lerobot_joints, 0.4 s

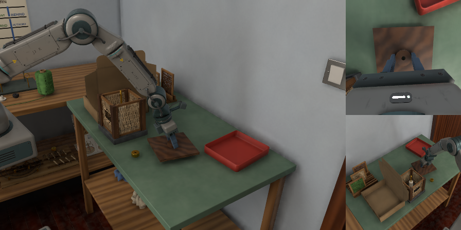R joints 29 58 0 86 13 18 -22, 638 -301 47, 31 -10 -94, -31 -95 -1, 43. Torso joints 598. Base. Camera -103 -1062 720, 62 64 -46, 73 -68 3
{"j1.pos": 28.7, "j2.pos": 57.8, "j3.pos": -0.1, "j4.pos": 86.0, "j5.pos": 12.6, "j6.pos": 17.7, "j7.pos": -21.9, "grip.pos": 39, "t1.pos": 597.7, "forward.pos": 0.0, "left.pos": 0.0, "turn_left.pos": 0.0}

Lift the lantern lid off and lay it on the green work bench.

{"j1.pos": 28.3, "j2.pos": 61.0, "j3.pos": -0.2, "j4.pos": 84.3, "j5.pos": 12.9, "j6.pos": 15.9, "j7.pos": -21.3, "grip.pos": 30, "t1.pos": 597.8, "forward.pos": 0.0, "left.pos": 0.0, "turn_left.pos": 0.0}
